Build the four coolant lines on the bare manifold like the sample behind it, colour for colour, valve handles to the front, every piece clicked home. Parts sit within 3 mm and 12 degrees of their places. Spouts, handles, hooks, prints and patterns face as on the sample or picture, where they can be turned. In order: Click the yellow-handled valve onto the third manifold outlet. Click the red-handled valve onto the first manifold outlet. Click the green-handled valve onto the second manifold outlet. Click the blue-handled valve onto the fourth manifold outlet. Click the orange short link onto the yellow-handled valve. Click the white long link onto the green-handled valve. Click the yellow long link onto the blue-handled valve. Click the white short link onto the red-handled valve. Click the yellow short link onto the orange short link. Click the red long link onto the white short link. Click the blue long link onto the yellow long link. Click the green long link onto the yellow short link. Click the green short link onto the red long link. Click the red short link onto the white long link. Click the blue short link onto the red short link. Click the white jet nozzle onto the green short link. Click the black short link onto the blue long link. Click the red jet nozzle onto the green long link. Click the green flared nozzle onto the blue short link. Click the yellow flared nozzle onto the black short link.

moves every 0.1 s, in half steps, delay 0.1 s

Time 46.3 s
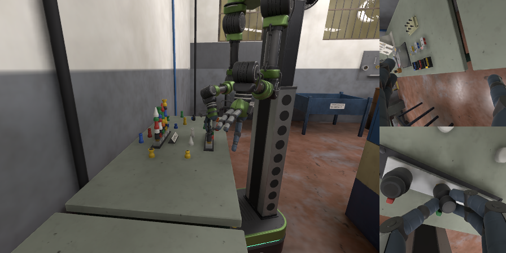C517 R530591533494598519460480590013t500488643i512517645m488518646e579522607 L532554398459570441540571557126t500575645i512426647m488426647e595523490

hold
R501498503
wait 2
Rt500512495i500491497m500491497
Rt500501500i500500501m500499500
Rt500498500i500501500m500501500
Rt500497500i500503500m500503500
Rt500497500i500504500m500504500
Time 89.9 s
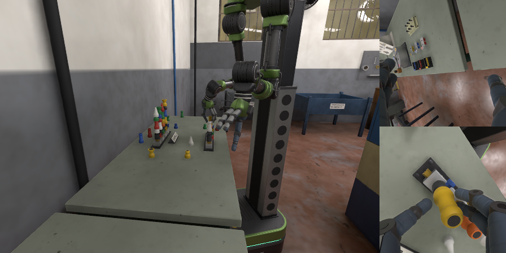C517 R533586570513599490572484432037t500474645i512527647m488527646e598514625 L532553399459570441540572557126t500575645i512426647m488426647e595523490

Rt500498501
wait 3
R502498501
R502484501
R502464501
R501440503
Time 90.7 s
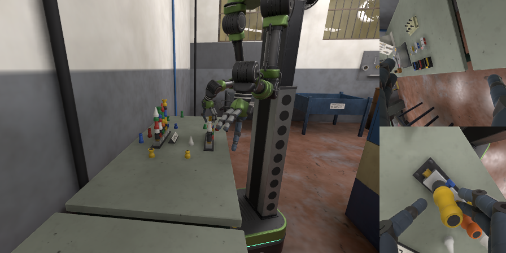C517 R533585571513599490572484432043t500469646i512530647m488530646e598514625 L532553399459570441540572557126t500575645i512426647m488426647e595523490

R495424504
R480428512
R458444526500502500500
R426470543500504500500
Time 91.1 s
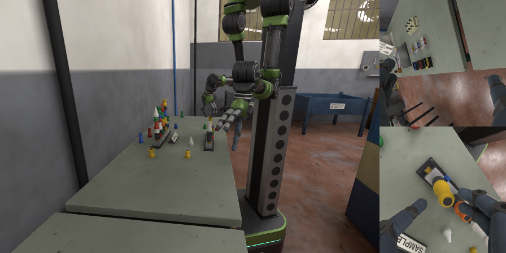C517 R532575571512599490572484432043t500469646i512530647m488530646e600514625 L532553399459570441540572557126t500575645i512426647m488426647e595523490

R399492561500506500500
R381508578500508500500
R377516592
R380520603501506503500
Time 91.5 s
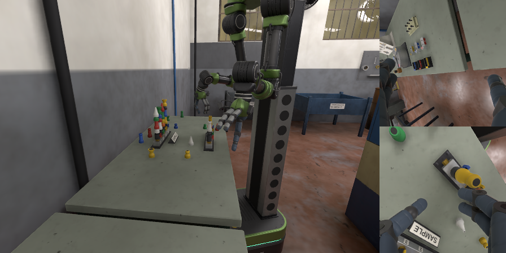C517 R518571579513599489570483430044t500469646i512530647m488530646e600517612 L532553399459570441540572557126t500575645i512426647m488426647e595523490

R386522612501506503500
R396522620501506503500
R404522626501506503500
R412522632
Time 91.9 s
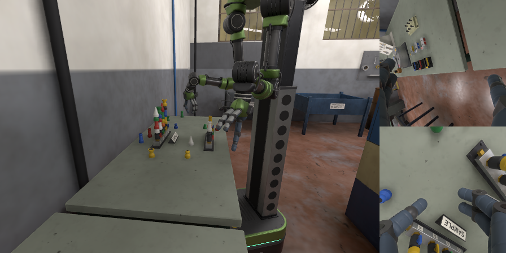C517 R498575596512598488567483428044t500469646i512530647m488530646e589521599 L532554398459570441540571557126t500575645i512426647m488426647e595523490

R421522637503504504500
R428522641
R433524643504504502500
R439524646
